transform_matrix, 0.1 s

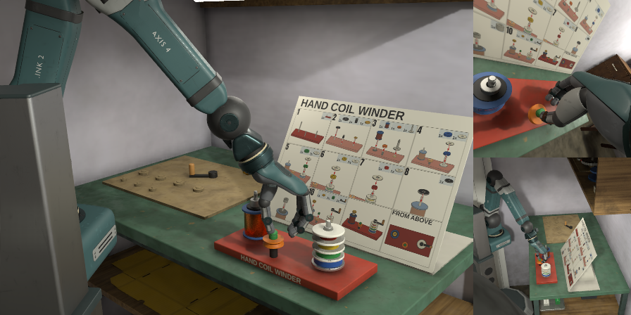R 144 -418 81, -2 10 -99, 16 -98 -10, 24, tips 15 26 124, 24 65 125, 6 65 125. Base. Camera -767 -462 495, 95 13 -29, 13 -99 -4
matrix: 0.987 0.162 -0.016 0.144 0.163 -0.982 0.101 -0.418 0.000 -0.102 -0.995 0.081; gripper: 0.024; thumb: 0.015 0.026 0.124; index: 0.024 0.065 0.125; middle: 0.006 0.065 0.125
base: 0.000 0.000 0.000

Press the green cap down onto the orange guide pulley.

matrix: 0.987 0.162 -0.016 0.144 0.163 -0.982 0.100 -0.416 0.000 -0.101 -0.995 0.063; gripper: 0.008; thumb: 0.015 0.033 0.124; middle: 0.006 0.064 0.125
